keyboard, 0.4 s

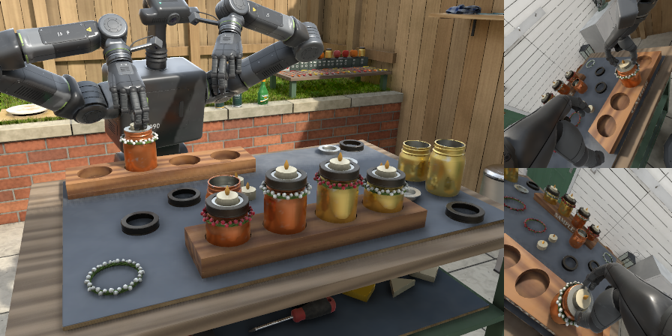R -275 266 1006, 1 100 -1, 46 -2 -89, 47, tips 15 14 124, 24 77 126, 7 76 126, -10 42 61, -22 40 55. L -79 212 1152, 0 100 -1, 9 1 100, 75, tips 15 -2 124, 24 -91 125, 6 -92 125, -10 -41 66, -21 -39 60. Base. Camera 1290, 0 36 93, 100 0 0

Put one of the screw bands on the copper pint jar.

R> d18 r45 s17 q1 z38 thumb 0 -9 0 index 0 14 0 middle 0 14 0 ring 0 -1 2 little 0 0 1 L> x1
